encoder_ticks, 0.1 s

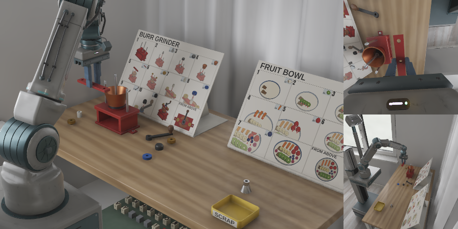R joints -11 33 36 92 -21 62 -39, 496 314 194, 1 0 -100, -100 -3 -1, 24. Torso joints 495. Camera -546 -1069 858, 65 64 -41, 70 -71 1
1928,2419,2457,3093,1806,2753,1600,24,495

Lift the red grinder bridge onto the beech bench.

1912,2433,2440,3176,1787,2661,1638,14,495
